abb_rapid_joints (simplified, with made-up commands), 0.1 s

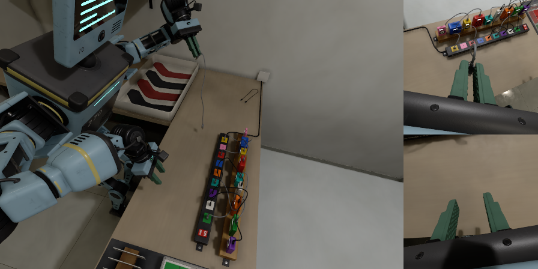R joints 148 53 -114 131 82 -70 -108, 461 -209 162, 37 5 -93, 12 -99 -1, 37. L joints 133 56 -53 117 97 -92 -146, 464 216 428, 58 -36 -73, -53 -85 0, 9. Torso joints 381. Base. Camera 637 -519 767, -10 67 -73, 97 24 9
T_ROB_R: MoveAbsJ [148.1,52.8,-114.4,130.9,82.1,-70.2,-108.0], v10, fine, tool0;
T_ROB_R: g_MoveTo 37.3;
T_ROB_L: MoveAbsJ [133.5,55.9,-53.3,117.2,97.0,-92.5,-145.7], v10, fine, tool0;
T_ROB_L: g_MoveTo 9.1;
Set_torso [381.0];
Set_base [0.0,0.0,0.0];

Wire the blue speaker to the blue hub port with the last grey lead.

T_ROB_R: MoveAbsJ [144.7,48.6,-114.5,134.4,71.1,-68.0,-98.7], v200, fine, tool0;
T_ROB_L: MoveAbsJ [133.5,50.5,-55.0,116.7,93.4,-91.9,-141.8], v300, fine, tool0;
T_ROB_L: g_MoveTo 0.0;
